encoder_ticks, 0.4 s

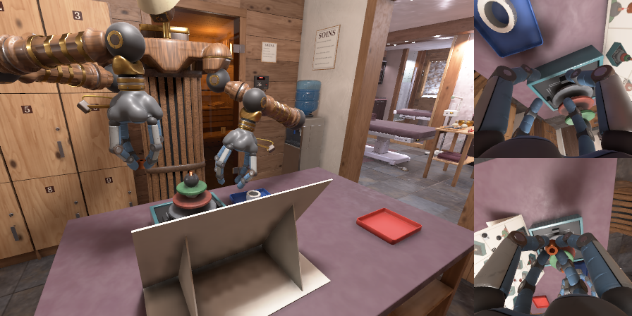R joints 38 93 -84 101 94 -95 -67, 687 -135 273, 1 0 -100, -65 76 0, 23, tips 0 -23 178, 21 0 178, 0 20 177, -22 -1 178. L joints 55 66 -83 119 77 -88 -88, 613 137 152, 7 -33 -94, 85 51 -11, 72, tips 0 46 179, 46 0 179, 0 -46 179, -46 0 179. Torso joints 371. Base. Camera 1294 -86 469, -89 32 -32, 34 94 1
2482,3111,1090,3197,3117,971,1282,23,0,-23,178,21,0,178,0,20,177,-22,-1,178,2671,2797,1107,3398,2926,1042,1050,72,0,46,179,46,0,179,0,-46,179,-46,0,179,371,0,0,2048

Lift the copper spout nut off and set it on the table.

2543,3066,1035,3194,3065,1012,1700,9,0,-5,168,-4,-3,162,-1,-4,163,3,-2,162,2656,2787,1081,3388,2895,1072,957,72,0,45,179,46,0,179,0,-46,179,-46,0,179,372,0,0,2048
